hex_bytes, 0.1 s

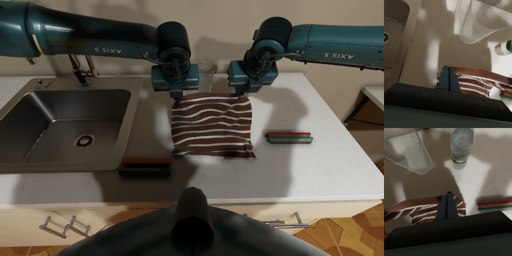R 145 333 449, -4 89 45, 100 0 8, 2. L -43 336 432, -3 90 44, 100 0 7, 2. Base. Head 0 48. Camera 1402, 0 74 67, 100 0 0

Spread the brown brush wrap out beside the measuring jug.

7DF8197387F37F2821F957F08137447FF808836F95800800800800800
